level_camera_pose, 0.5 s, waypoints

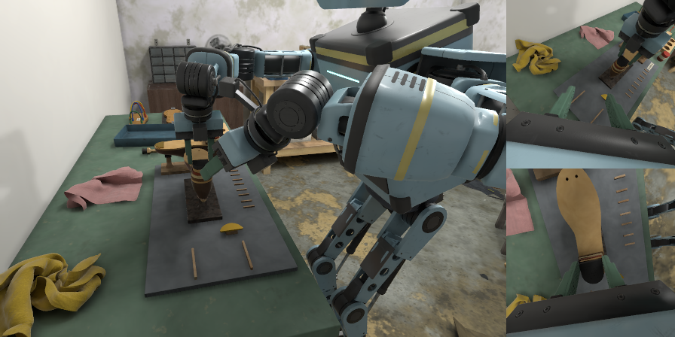R -132 323 725, -5 98 19, 97 0 24, 42. L -53 238 496, -56 67 49, 66 0 75, 57. Base. Camera 501, 1 44 90, 100 -1 0
R467581431495598519597500524042 L487559374444567549566500575057 B500500500

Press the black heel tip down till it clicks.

R467580431495598519597500524055 L487560374
